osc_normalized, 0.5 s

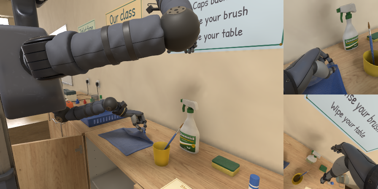R 561 -240 1315, 0 0 -100, 100 0 0, 96, tips 15 -12 123, 21 106 124, 4 106 125, -13 107 122, -28 104 102. L 501 -56 913, 21 -36 -91, -98 -2 -22, 0, tips 18 -38 123, 21 -54 124, 7 -45 62, -10 -43 56, -22 -42 51. Camera -18 -729 1283, 60 78 -21, 79 -61 -2

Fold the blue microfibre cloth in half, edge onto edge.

[0.000, 0.000, 0.000, 0.000, 0.000, 0.000, -1.00, 0.000, 0.000, 0.000, 0.000, 0.000, 0.000, 0.000, 0.000, 0.000, 0.000, 0.000, 0.000, 0.000, 0.000, 0.000, -0.372, -0.010, -0.325, -0.001, -0.203, 0.002, 1.00, 0.000, 0.000, 0.000, 0.000, 0.000, 0.000, 0.000, 0.000, 0.000, 0.000, 0.000, 0.000, 0.000, 0.000, 0.000]
